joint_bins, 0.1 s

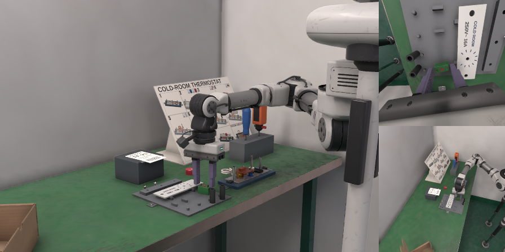R joints 43 96 -87 128 -83 88 -18, 589 139 844, -1 0 -100, 97 23 -1, 41. Torso joints 553. Base. Camera -295 1022 1284, 71 -67 -21, -68 -73 -1

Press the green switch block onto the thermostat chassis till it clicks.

128 127 126 128 126 126 128 94 129 128 128 128
